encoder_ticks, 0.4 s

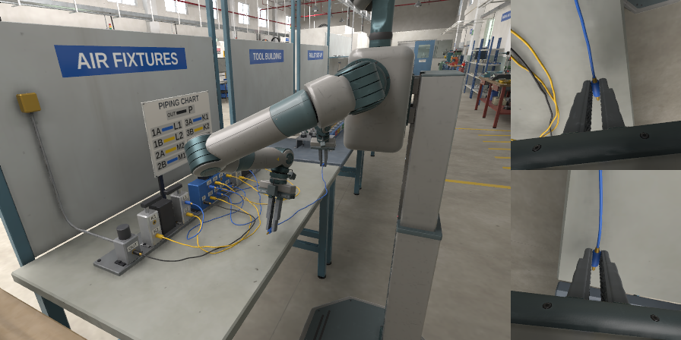R joints 62 82 -107 124 -137 72 -38, 349 -552 877, 4 -34 -94, 99 12 0, 13. L joints 68 26 -116 129 -123 97 15, 347 177 875, 3 34 -94, -99 11 0, 13. Torso joints 857. Base. Camera -47 1017 1448, 44 -83 -35, -89 -45 -5
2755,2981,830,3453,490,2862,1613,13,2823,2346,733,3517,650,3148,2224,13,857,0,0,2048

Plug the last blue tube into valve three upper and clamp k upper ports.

2822,2874,834,3525,499,2964,1553,0,2929,2404,688,3541,630,3098,2005,0,856,0,0,2048
